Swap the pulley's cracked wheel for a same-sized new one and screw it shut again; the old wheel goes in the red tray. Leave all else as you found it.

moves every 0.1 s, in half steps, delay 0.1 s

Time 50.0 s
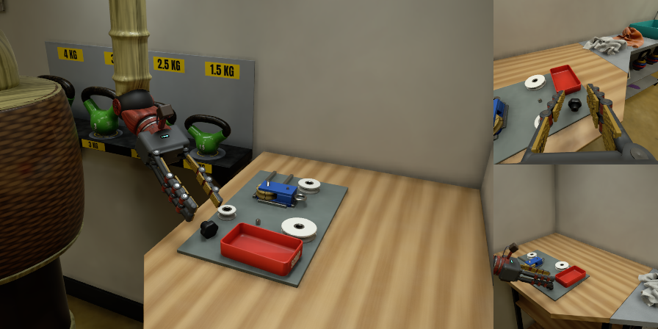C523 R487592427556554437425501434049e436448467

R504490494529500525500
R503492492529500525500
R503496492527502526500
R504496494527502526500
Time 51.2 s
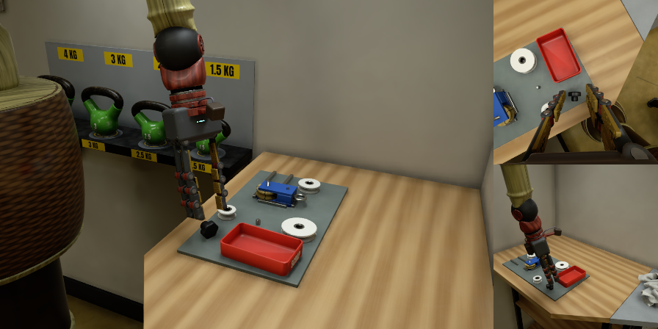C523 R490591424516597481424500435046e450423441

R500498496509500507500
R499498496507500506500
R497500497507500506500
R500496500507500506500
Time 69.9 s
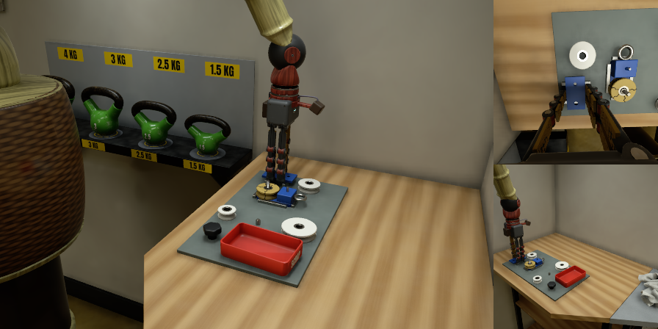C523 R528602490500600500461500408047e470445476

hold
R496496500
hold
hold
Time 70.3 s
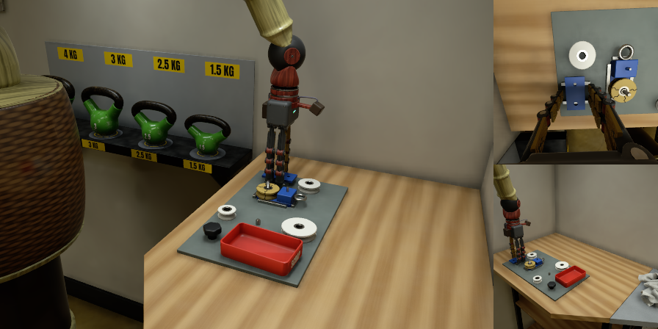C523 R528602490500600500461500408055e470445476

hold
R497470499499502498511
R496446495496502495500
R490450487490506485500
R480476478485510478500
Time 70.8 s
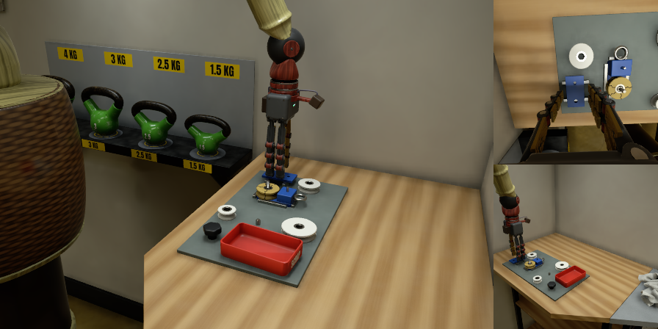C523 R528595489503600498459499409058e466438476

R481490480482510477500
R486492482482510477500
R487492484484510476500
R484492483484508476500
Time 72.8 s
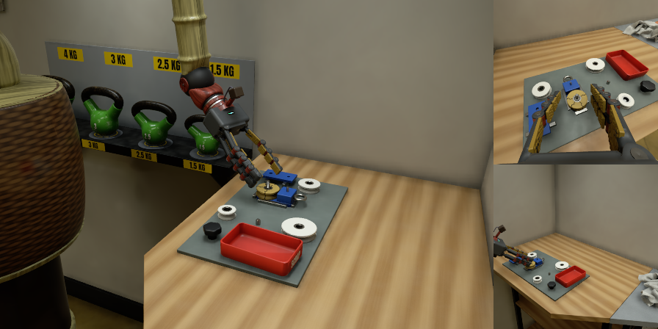C523 R517594470559559445432500427066e457451497

hold
hold
R499510496
R501522493
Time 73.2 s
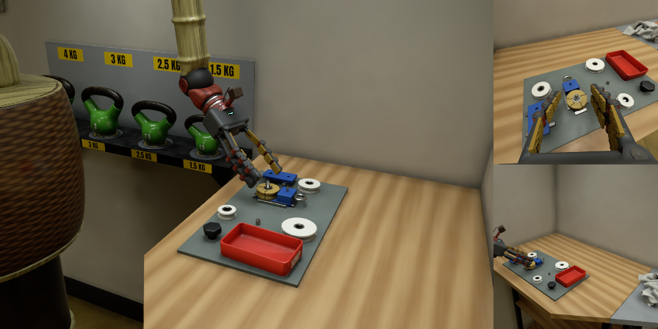C523 R517595470559559445432500427066e457452497

R501526491
R502518495500500500500
R499508496
hold
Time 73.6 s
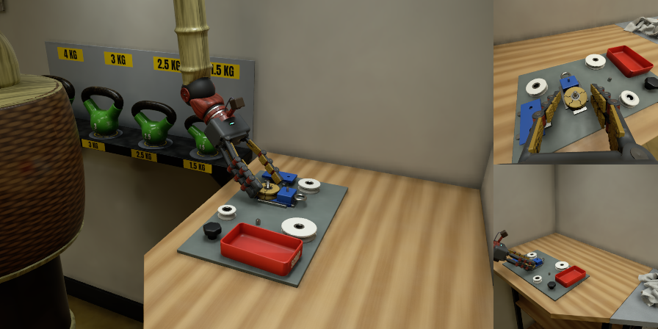C523 R518600468559559445431500427066e460456497

hold
R498496501500500500460
R498498501500500500460
R498498501500500500460
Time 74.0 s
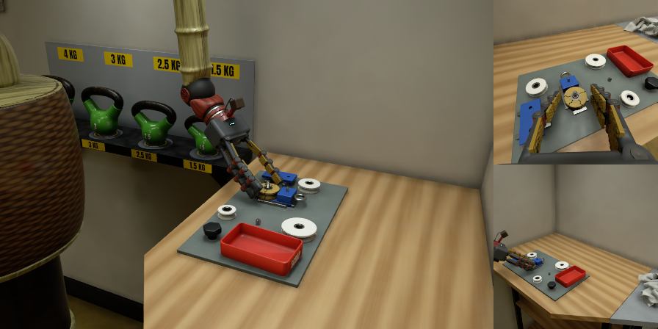C523 R518600468558559445432500427066e460456497

hold
hold
R497494499500500500460
R497496499500500500460
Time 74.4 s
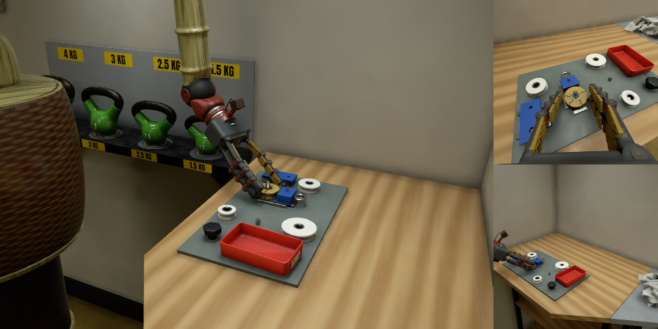C523 R518600468558559445432499427051e460456497

R497496499500500500460
R497496499500500500490
R497496499501500497490
R497496499501500497490
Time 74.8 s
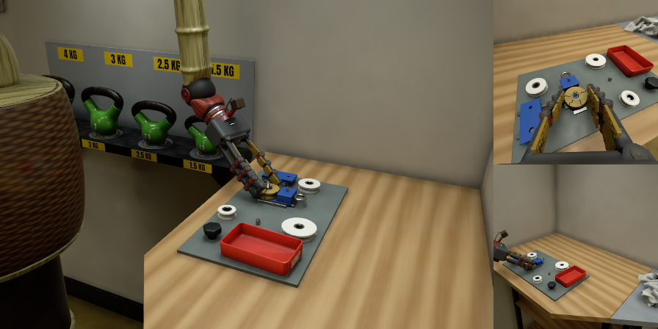C523 R518600468559559445432500427050e459456497

R497496499500500500500
hold
hold
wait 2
R497476499
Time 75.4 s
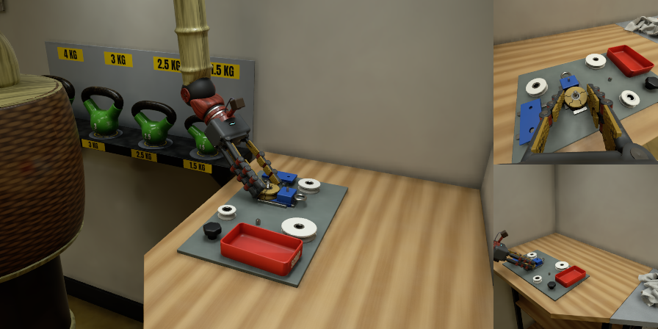C523 R518600468558559445432500427049e459456497

R497454499
R497444499
R496448495500502500500
R496458480500510500500
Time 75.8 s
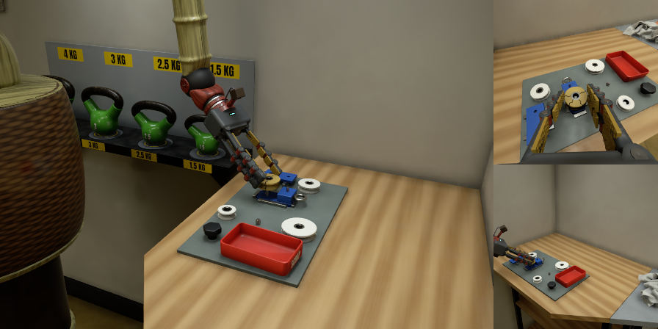C523 R518591468559560445432500427049e456447495

R494472459500520500500
R496486441500530500500
R495496429498536501500
R494500425498538501500
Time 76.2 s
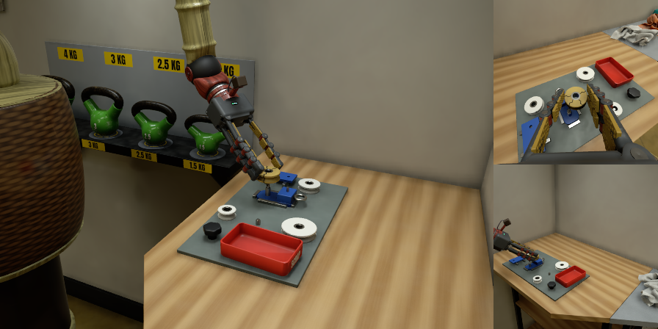C523 R517587458548560436420500440049e458445490

R491498424500538500500
R492498426500538500500
R492498426500538500500
R492498426500538500500
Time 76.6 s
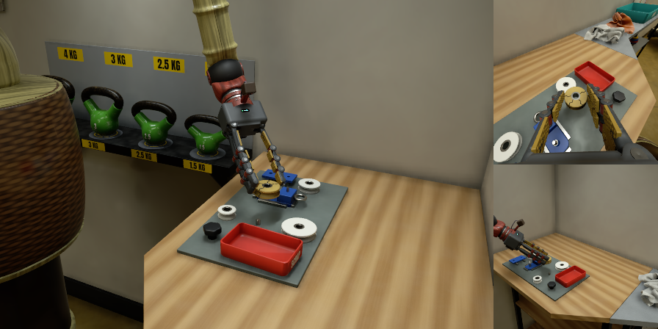C523 R517588442528560425406499465049e464448481

R493498428500536500500
R493500428500536500500
R493498428500538500500
R493498429500536500500
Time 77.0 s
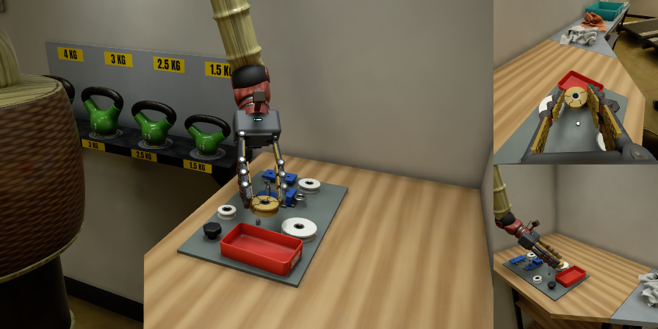C523 R516588426505561421400499493049e469451471

R492500432500534500500
R493512449498526501500
R496522469498516501500
R497518486
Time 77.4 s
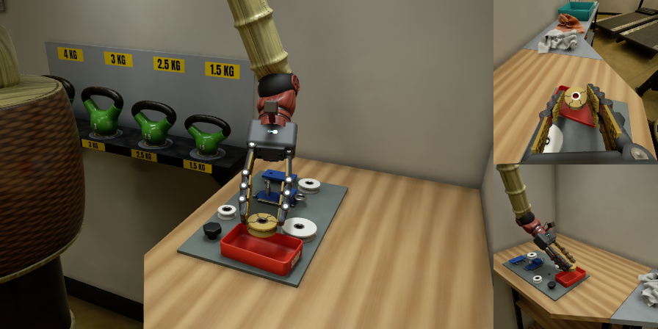C523 R515591413486561422401498516049e474458462

hold
hold
hold
hold
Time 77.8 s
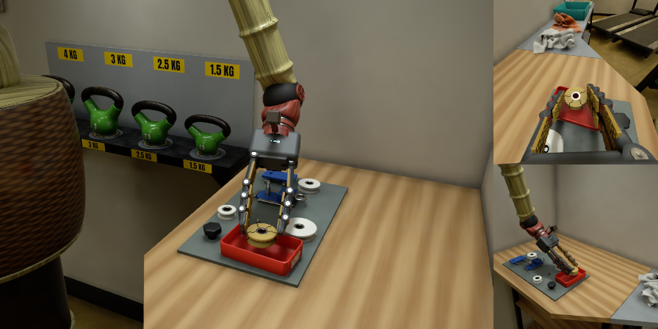C523 R515593412486560421401498517049e474459462

hold
hold
hold
R497516503
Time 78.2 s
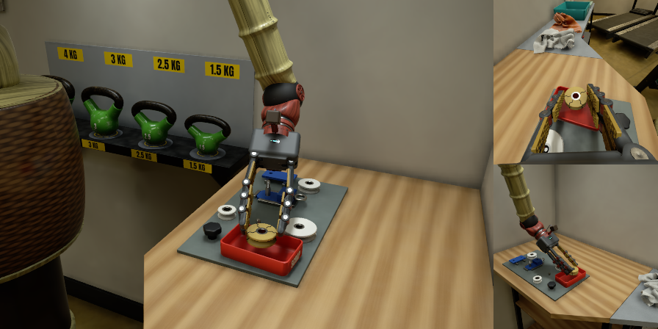C523 R516593412486560422401498517049e474459462

R496536506499500498500
R497542503
R498532501499498498512
R497514499
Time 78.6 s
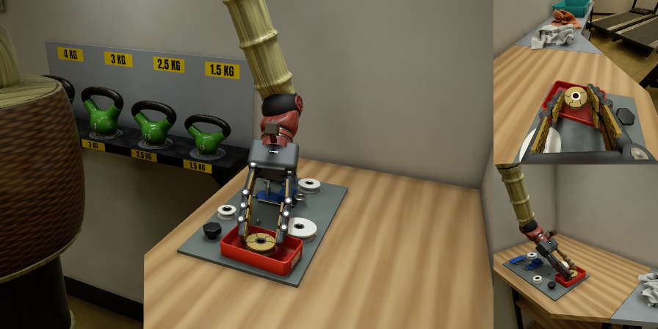C523 R516600413486560421401499517049e477466463

hold
hold
R496500500
hold
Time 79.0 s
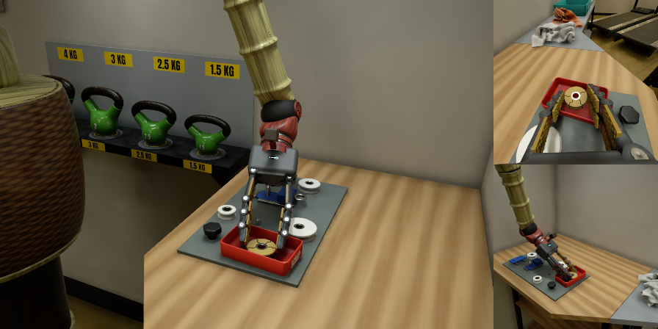C523 R516601413487560421401499516054e477466463

R496498500
hold
hold
hold
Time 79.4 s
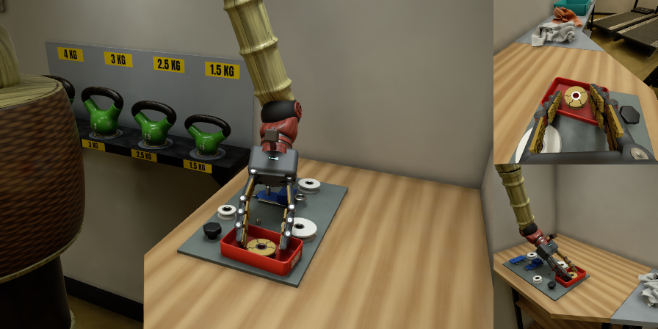C523 R516601412487560421401499516061e477466463

R496468500
R498440505500498500504
R509434529500488500500
R516450556500478500500
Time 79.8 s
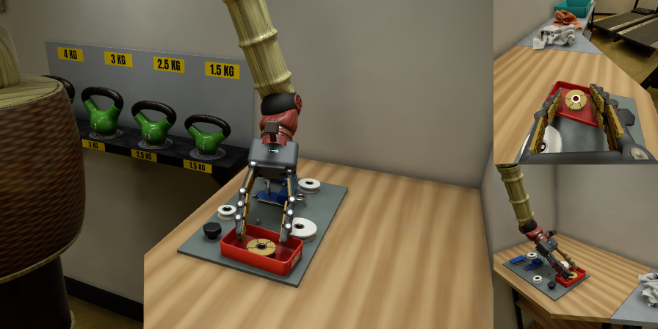C523 R516594414488560421401499514062e474458465

R527470579499470498500
R534488590499466498500
R532498591498464501500
R532498591500462500500
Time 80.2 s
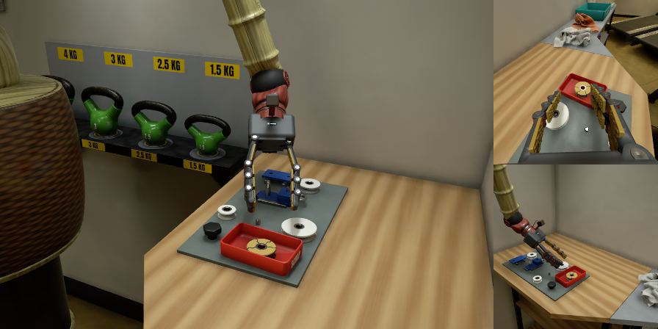C523 R522589431507560420400499491066e470455478

R532496591499462498500
R532494591499462498500
R530496591500462500500
R533496592501462497500
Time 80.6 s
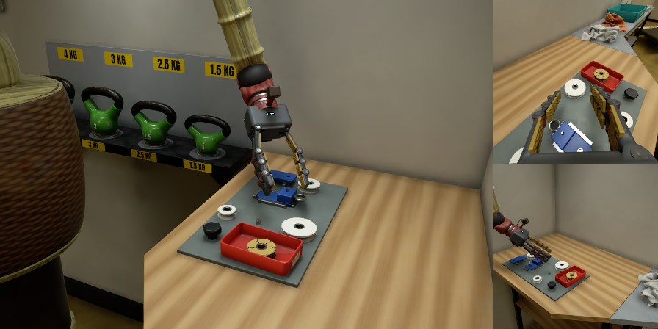C523 R529589452530559425407499463066e465454489

R533496592499462498500
R533498592500462500500
R534502590500464500500
R532508580501466497500
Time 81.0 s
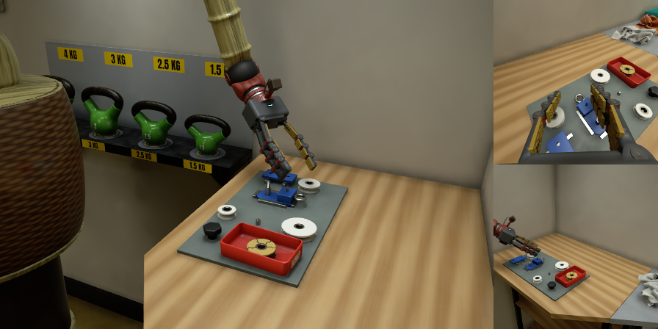C523 R537589473550558436421499439066e461454498

R524524549501476497500
R515536516
R506528498500496500500
R501508497
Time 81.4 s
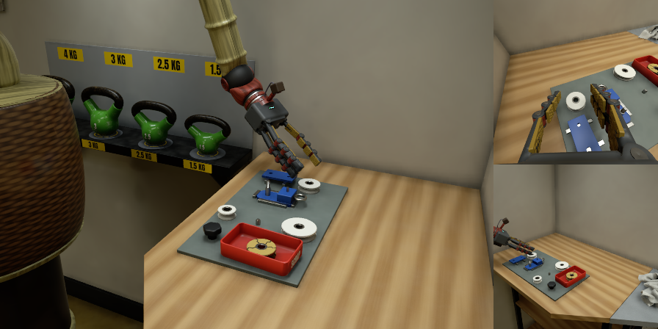C523 R542596482558558443430500428066e463460500

Re508500503
R495496498502500499500
hold
hold
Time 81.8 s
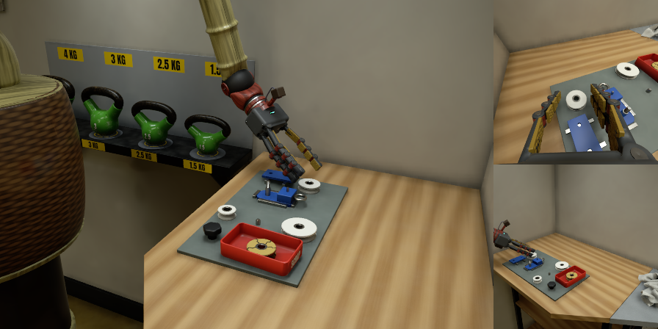C523 R542596481559558444431500428066e463460500

hold
hold
R499508498
R502522495497500499500
R503526492
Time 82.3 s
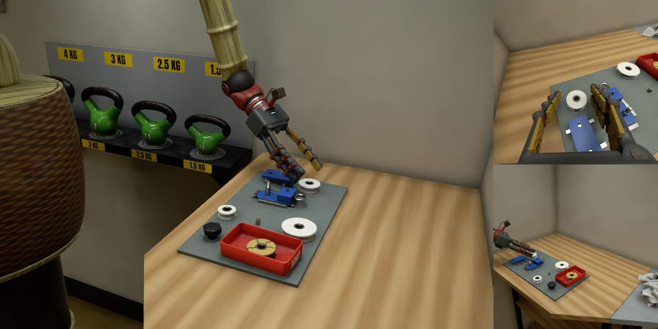C523 R542598481559558443431500428066e464463501

R501520493
hold
hold
R496496500
